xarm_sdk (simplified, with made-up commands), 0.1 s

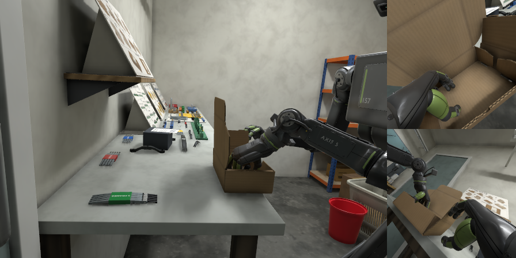R 452 -154 915, 67 57 -48, 36 32 88, 52, tips 15 13 125, 24 79 125, 6 81 126, -10 41 66, -22 39 60. L 523 47 868, 1 -21 -98, -99 15 -4, 43, tips 15 -18 124, 24 -76 126, 6 -76 125, -10 -40 66, -21 -39 59. Base. Camera 722 729 1144, -7 -98 -19, -100 6 5
right.set_servo_cartesian([452.3, -154.3, 914.9, 118.9, 0.6, 130.7])
right.set_gripper_position(459)
right.move_thumb(14.8, 13.1, 124.7)
right.move_index(23.7, 79.2, 125.3)
right.move_middle(6.2, 80.6, 125.5)
right.move_ring(-9.6, 40.5, 66.5)
right.move_little(-21.6, 39.0, 60.0)
left.set_servo_cartesian([522.9, 46.9, 868.4, -177.8, -11.7, -98.9])
left.set_gripper_position(383)
left.move_thumb(15.1, -17.7, 124.0)
left.move_index(24.0, -75.9, 125.6)
left.move_middle(6.2, -76.2, 125.1)
left.move_ring(-10.2, -40.2, 66.1)
left.move_little(-21.2, -39.5, 59.3)
base.move(0.0, 0.0, 0.0)

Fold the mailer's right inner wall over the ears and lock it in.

right.set_servo_cartesian([462.7, -148.7, 921.2, 121.1, 0.5, 140.3])
right.set_gripper_position(464)
right.move_thumb(14.9, 12.6, 124.7)
right.move_index(24.3, 81.3, 125.3)
right.move_middle(6.1, 80.8, 125.6)
right.move_little(-21.5, 39.0, 60.1)
left.set_servo_cartesian([520.1, 47.8, 851.7, -179.1, -11.6, -98.5])
left.set_gripper_position(455)
left.move_thumb(16.1, -14.7, 125.0)
left.move_middle(5.6, -86.1, 128.0)
left.move_ring(-9.6, -40.2, 66.4)
left.move_little(-21.7, -39.4, 59.6)
base.move(0.1, -0.1, 0.0)
